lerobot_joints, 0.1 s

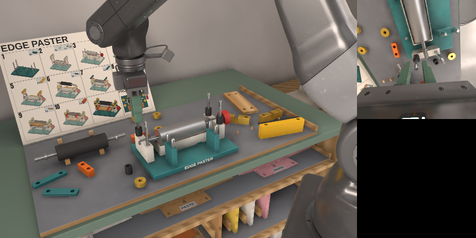R joints 2 41 84 0 55 132, 568 -79 951, 0 0 -100, -73 68 0, 25. Torso joints 486. Base. Camera 122 483 1319, 44 -76 -48, -87 -49 -4
{"j1.pos": 1.5, "j2.pos": 40.9, "j3.pos": 84.3, "j4.pos": 0.0, "j5.pos": 54.8, "j6.pos": 131.7, "grip.pos": 22, "t1.pos": 486.1, "forward.pos": 0.0, "left.pos": 0.0, "turn_left.pos": 0.0}

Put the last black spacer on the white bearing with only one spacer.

{"j1.pos": 0.3, "j2.pos": 37.5, "j3.pos": 83.3, "j4.pos": 0.0, "j5.pos": 59.3, "j6.pos": 131.4, "grip.pos": 25, "t1.pos": 485.9, "forward.pos": 0.0, "left.pos": 0.0, "turn_left.pos": 0.0}
